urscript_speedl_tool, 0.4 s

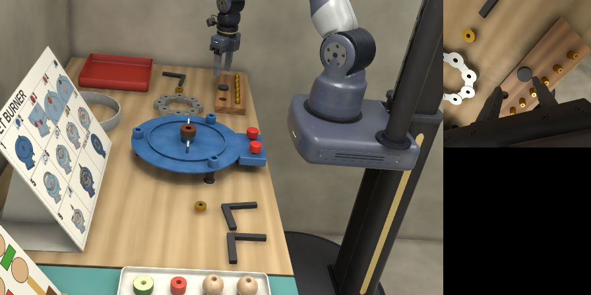R 70 603 1519, 0 100 -1, 55 1 83, 54. Base. Camera 701, 6 51 86, 99 -11 0

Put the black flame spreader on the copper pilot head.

speedl(in_tool([-0.007, 0.038, 0.033, -0.02, 0.00, 0.06]), a=5)
rq_move(130)
set_base([0.000, 0.000, 0.000])
